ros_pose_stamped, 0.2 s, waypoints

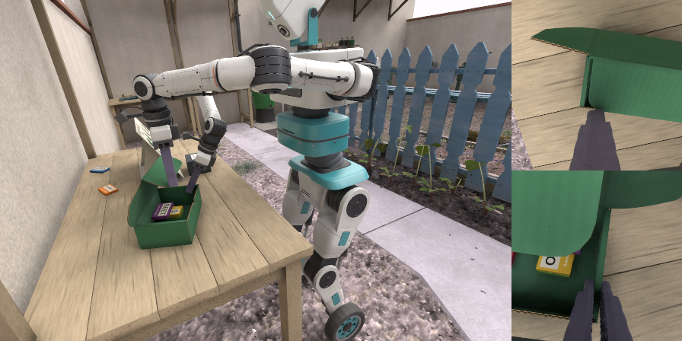R 516 -100 73, 47 -18 -86, -35 -94 0, 9. L 580 98 203, -1 0 -100, -7 -100 0, 0. Base. Camera 615 808 510, -35 -85 -40, -91 41 -8
right_pose: {position: {x: 0.5158, y: -0.0998, z: 0.0731}, orientation: {x: 0.950, y: -0.170, z: 0.256, w: 0.047}}
right_gripper: {position: 0.0090}
left_pose: {position: {x: 0.5799, y: 0.0982, z: 0.2033}, orientation: {x: -0.999, y: 0.034, z: 0.003, w: 0.002}}
left_gripper: {position: 0.0000}
base: {forward: 0.0000, left: 0.0000, turn_left: 0.000}

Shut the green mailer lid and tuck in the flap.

right_pose: {position: {x: 0.5159, y: -0.0992, z: 0.0731}, orientation: {x: 0.951, y: -0.167, z: 0.257, w: 0.046}}
right_gripper: {position: 0.0066}
left_pose: {position: {x: 0.5846, y: 0.0963, z: 0.2153}, orientation: {x: -0.999, y: 0.034, z: 0.003, w: 0.001}}
base: {forward: 0.0001, left: 0.0000, turn_left: 0.000}
